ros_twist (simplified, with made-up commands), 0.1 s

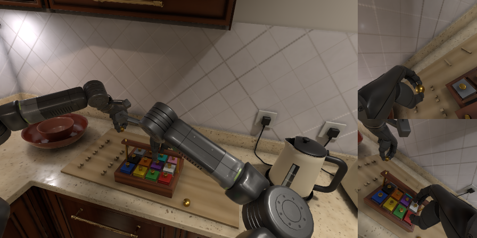R 496 -56 182, 1 9 -100, 100 8 2, 30, tips 15 24 124, 24 69 125, 6 69 125, -10 40 61, -21 39 55. L 637 171 145, 1 0 -100, -100 -3 -1, 16, tips 15 -31 124, 24 -63 125, 6 -61 125, -10 -43 56, -22 -42 51. Base. Camera 46 -227 588, 85 20 -49, 28 -96 8

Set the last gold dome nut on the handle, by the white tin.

right_twist: {linear: {x: -0.074, y: -0.171, z: -0.123}, angular: {x: -0.14, y: 0.01, z: 0.12}}
right_gripper: {position: 0.031}
right_thumb: {thumb_x: 0.000, thumb_y: 0.000, thumb_z: 0.000}
right_index: {index_x: 0.000, index_y: 0.000, index_z: 0.000}
right_middle: {middle_x: 0.000, middle_y: 0.000, middle_z: 0.000}
right_ring: {ring_x: 0.000, ring_y: 0.000, ring_z: 0.000}
right_little: {little_x: 0.000, little_y: 0.000, little_z: 0.000}
left_twist: {linear: {x: -0.146, y: -0.118, z: 0.104}, angular: {x: 0.00, y: 0.01, z: 0.04}}
left_gripper: {position: 0.001}
left_thumb: {thumb_x: 0.000, thumb_y: 0.000, thumb_z: 0.000}
left_index: {index_x: 0.000, index_y: 0.000, index_z: 0.000}
left_middle: {middle_x: 0.000, middle_y: 0.000, middle_z: 0.000}
left_ring: {ring_x: 0.000, ring_y: 0.000, ring_z: 0.000}
left_little: {little_x: 0.000, little_y: 0.000, little_z: 0.000}
cmd_vel: {linear: {x: 0.000, y: 0.000}, angular: {z: 0.00}}
